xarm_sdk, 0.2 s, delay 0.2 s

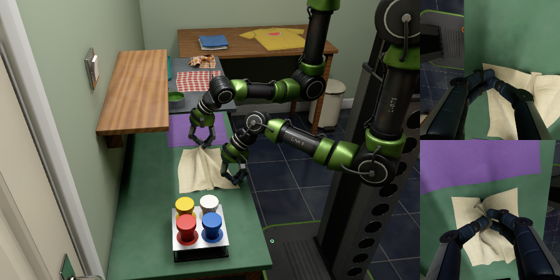R 473 -154 55, -2 0 -100, -99 10 2, 0, tips 0 -10 142, 12 3 145, -12 3 144. L 386 22 21, -1 0 -100, 100 4 -1, 0, tips 0 2 143, 12 -1 145, -12 -1 145. Base. Camera 563 869 800, -9 -81 -58, -99 12 -1
right.set_servo_cartesian([473.0, -154.0, 54.8, 178.7, -0.2, -96.0])
right.set_gripper_position(0)
right.move_thumb(0.0, -9.9, 142.3)
right.move_index(11.5, 3.4, 144.6)
right.move_middle(-11.5, 3.3, 144.3)
left.set_servo_cartesian([385.7, 22.1, 21.1, -179.2, -0.1, 92.4])
left.set_gripper_position(0)
left.move_thumb(0.0, 2.1, 143.0)
left.move_index(11.5, -0.7, 144.9)
left.move_middle(-11.5, -0.7, 144.7)
base.move(0.0, 0.0, 0.0)

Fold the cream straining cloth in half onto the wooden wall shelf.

right.set_servo_cartesian([473.3, -154.0, 54.7, 178.7, -0.2, -96.0])
right.set_gripper_position(1)
right.move_thumb(0.0, 3.4, 136.1)
right.move_index(11.5, -8.1, 139.1)
right.move_middle(-11.5, -7.2, 139.0)
left.set_servo_cartesian([396.8, 19.3, 38.4, -179.1, -0.2, 92.5])
left.move_thumb(0.0, -14.3, 133.3)
left.move_index(11.5, 11.7, 138.4)
left.move_middle(-11.5, 11.9, 138.5)
